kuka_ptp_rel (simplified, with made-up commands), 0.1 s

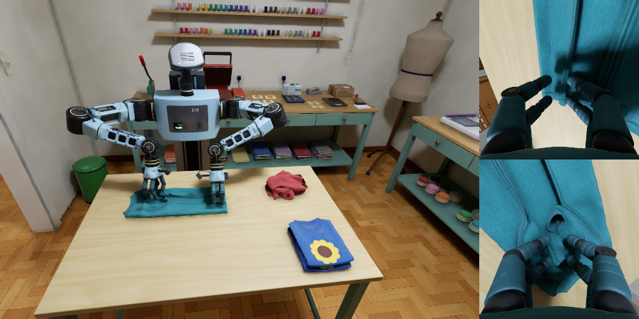R joints 104 52 -117 135 64 -71 116, 400 -156 36, 32 0 -95, 84 -46 29, 22, tips 18 -19 132, 19 19 132, -19 19 131, -19 -18 131. L joints 106 39 -124 127 51 -65 100, 463 120 32, 52 -1 -85, -85 1 -52, 21, tips 18 19 131, 19 -18 131, -19 -19 131, -19 19 132. Torso joints 620. Base. Camera 1333 63 788, -84 14 -53, 14 99 4

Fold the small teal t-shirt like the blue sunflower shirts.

R: PTP_REL {A1 0.16, A2 -0.18, A3 0.23, A4 -0.17, A5 0.96, A6 -0.27, A7 -0.32}
R: GRIP(24.0)
L: PTP_REL {A1 0.23, A2 0.09, A3 0.19, A4 0.07, A5 0.96, A6 -0.14, A7 -0.48}
L: GRIP(23.9)
